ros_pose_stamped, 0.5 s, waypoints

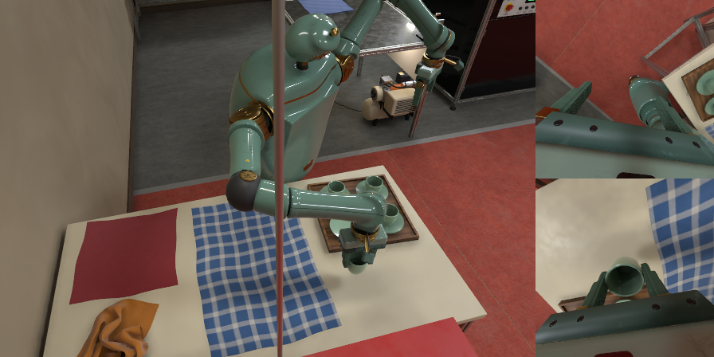R 533 -308 901, 1 0 -100, -67 -74 -1, 56. L 390 373 1031, 0 0 -100, 0 -100 0, 110. Base. Camera 734 -900 1774, -47 55 -69, 77 64 -2
right_pose: {position: {x: 0.5328, y: -0.3081, z: 0.9008}, orientation: {x: -0.934, y: 0.358, z: -0.005, w: 0.002}}
right_gripper: {position: 0.0562}
left_pose: {position: {x: 0.3903, y: 0.3725, z: 1.0306}, orientation: {x: 1.000, y: -0.001, z: 0.002, w: 0.001}}
left_gripper: {position: 0.1100}
base: {forward: 0.0000, left: 0.0000, turn_left: 0.000}

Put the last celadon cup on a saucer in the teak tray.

right_pose: {position: {x: 0.4473, y: -0.1965, z: 0.8998}, orientation: {x: -0.944, y: 0.330, z: 0.001, w: 0.001}}
right_gripper: {position: 0.0459}
left_pose: {position: {x: 0.3903, y: 0.3728, z: 1.0305}, orientation: {x: 1.000, y: -0.001, z: 0.003, w: 0.001}}
base: {forward: 0.0003, left: 0.0000, turn_left: 0.000}
